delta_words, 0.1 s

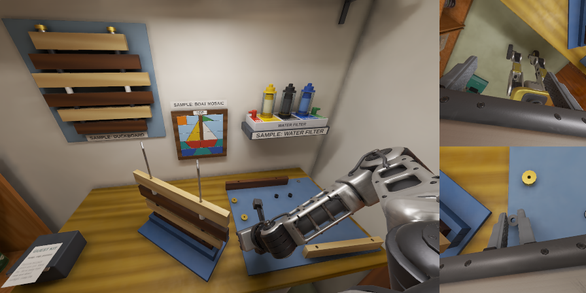R 91 524 324, -21 80 57, 94 0 35, 17. L -340 134 38, 0 100 0, 85 0 53, 110. Base. Head -32 29. Camera 580, 0 48 88, 100 0 0

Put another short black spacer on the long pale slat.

R left 2 up 48 away 11 ccw 2 close 17 L right 0 B500500500
